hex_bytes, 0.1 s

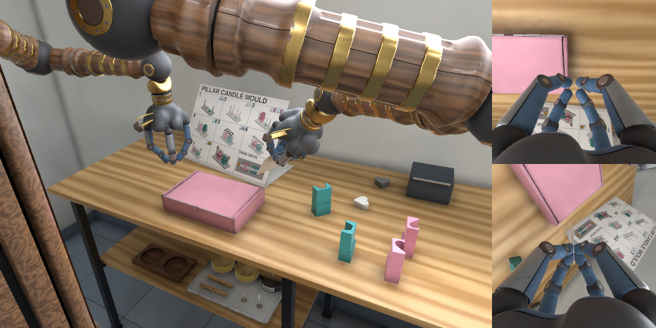R 74 441 887, -37 75 55, 32 -45 83, 3, tips 0 -11 178, 11 0 178, 0 11 179, -11 0 179. L -253 483 980, 1 100 2, -96 1 -27, 18, tips 0 19 179, 18 0 179, 0 -19 179, -19 0 179. Base. Camera 1425, -2 47 88, 100 4 0

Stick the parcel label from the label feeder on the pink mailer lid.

9047C689E83589977CFFF80080080080D80080C7FF81980D7E67FF807800800800800800800E89800800800800800800800800800800800800800800800
